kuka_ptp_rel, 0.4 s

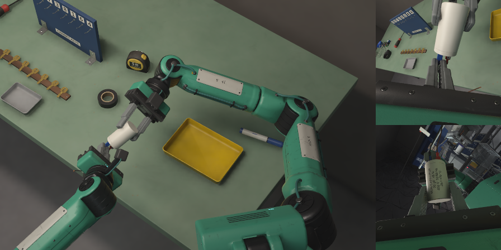R joints 58 50 -47 94 -30 72 66, 568 -166 1107, -23 97 -7, -69 -21 -69, 39. L joints 88 26 -84 117 -141 55 11, 589 -95 1075, 63 -63 -45, -70 -21 -69, 4. Torso joints 586. Camera -132 389 2427, 38 -42 -83, -74 -68 1

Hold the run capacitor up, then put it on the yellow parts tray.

R: GRIP(29.2)
L: PTP_REL {A1 0.07, A2 -0.29, A3 0.21, A4 0.00, A5 0.17, A6 -0.17, A7 -0.05}
L: GRIP(0.5)
